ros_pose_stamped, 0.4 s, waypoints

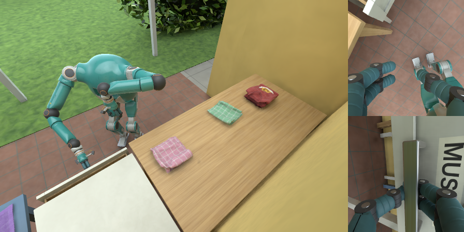R 683 -3 659, 66 60 -45, 33 30 89, 0, tips 0 -3 142, 12 3 142, -12 3 142. L 398 145 929, 1 0 -100, -33 -94 0, 32, tips 0 25 145, 12 -24 146, -12 -24 146. Base. Camera 1075 551 1763, -65 -2 -76, -5 100 2
right_pose: {position: {x: 0.6834, y: -0.0026, z: 0.6588}, orientation: {x: 0.344, y: 0.778, z: 0.479, w: 0.215}}
right_gripper: {position: 0.0000}
right_thumb: {thumb_x: 0.0000, thumb_y: -0.0030, thumb_z: 0.1421}
right_index: {index_x: 0.0115, index_y: 0.0035, index_z: 0.1423}
right_middle: {middle_x: -0.0115, middle_y: 0.0026, middle_z: 0.1421}
left_pose: {position: {x: 0.3983, y: 0.1453, z: 0.9291}, orientation: {x: -0.985, y: 0.170, z: -0.003, w: 0.001}}
left_gripper: {position: 0.0324}
left_thumb: {thumb_x: 0.0000, thumb_y: 0.0255, thumb_z: 0.1451}
left_index: {index_x: 0.0115, index_y: -0.0238, index_z: 0.1461}
left_middle: {middle_x: -0.0115, middle_y: -0.0242, middle_z: 0.1464}
base: {forward: 0.0000, left: 0.0000, turn_left: 0.000}

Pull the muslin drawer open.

right_pose: {position: {x: 0.6571, y: -0.0240, z: 0.6648}, orientation: {x: 0.342, y: 0.776, z: 0.484, w: 0.217}}
right_thumb: {thumb_x: 0.0000, thumb_y: 0.0203, thumb_z: 0.1262}
right_index: {index_x: 0.0115, index_y: -0.0098, index_z: 0.1354}
right_middle: {middle_x: -0.0115, middle_y: -0.0102, middle_z: 0.1351}
left_pose: {position: {x: 0.3971, y: 0.1449, z: 0.9297}, orientation: {x: -0.985, y: 0.170, z: -0.003, w: 0.001}}
left_gripper: {position: 0.0323}
left_thumb: {thumb_x: 0.0000, thumb_y: 0.0253, thumb_z: 0.1450}
left_index: {index_x: 0.0115, index_y: -0.0239, index_z: 0.1461}
left_middle: {middle_x: -0.0115, middle_y: -0.0240, middle_z: 0.1465}
base: {forward: -0.0002, left: -0.0001, turn_left: -0.001}
